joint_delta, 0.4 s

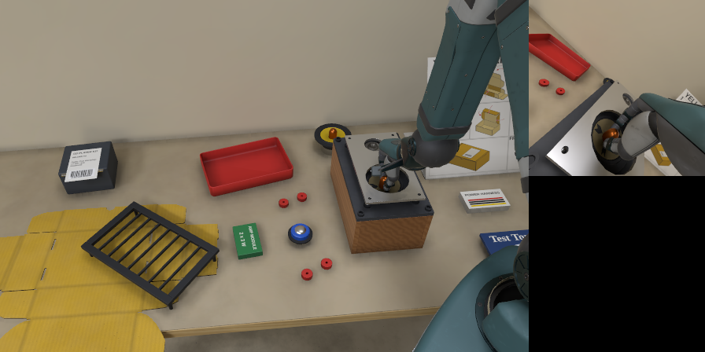R joints 44 42 131 -34 1, 405 -306 136, 5 -3 -100, 72 -69 6, 7, tips 15 31 124, 16 61 126, 6 45 63. Torso joints 795. Base. Camera 110 386 839, 49 -53 -69, -75 -66 -3

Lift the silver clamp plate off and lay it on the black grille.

R500501497508500504t500496500i500503500m500500500 B500500500
